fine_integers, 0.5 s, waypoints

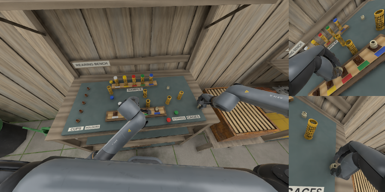R 495 -362 52, 0 0 -100, 98 -20 0, 26, tips 17 26 124, 25 68 125, 6 69 125, -13 40 67. L 429 74 77, 2 1 -100, -100 -8 -2, 7, tips 17 -35 123, 24 -58 125, 6 -59 125, -14 -42 56. Base. Head 3 53. Camera 125 4 621, 60 3 -80, 5 -100 0
49543,-36188,5209,-24269,-19916,-46,2619,1675,2566,12354,2544,6810,12459,560,6861,12460,-1310,4018,6651,42869,7386,7718,-22876,21217,-126,732,1706,-3454,12349,2447,-5788,12485,560,-5885,12460,-1351,-4233,5637,0,0,0,542,9245

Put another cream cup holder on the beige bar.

49502,-36243,4174,-24291,-19918,-53,2621,1651,2552,12356,2562,6799,12461,560,6851,12464,-1327,4021,6578,42835,7370,7012,-22873,21216,-134,0,1800,-4360,12065,2451,-5285,12330,560,-5397,12257,-1332,-4157,5702,-4,0,-1,572,9242
